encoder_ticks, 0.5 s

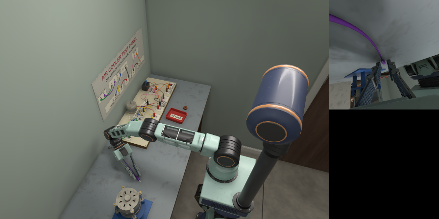R joints 0 85 -14 48 34 100 14, 484 50 26, -67 43 -61, -54 -84 -1, 22. Torso joints 428. Base. Camera 94 608 1245, 23 -65 -72, -95 -32 -2
2053,3016,1888,2589,2432,3185,2205,22,428,0,0,2048

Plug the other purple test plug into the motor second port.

2051,3016,1887,2593,2432,3176,2205,0,428,0,0,2048
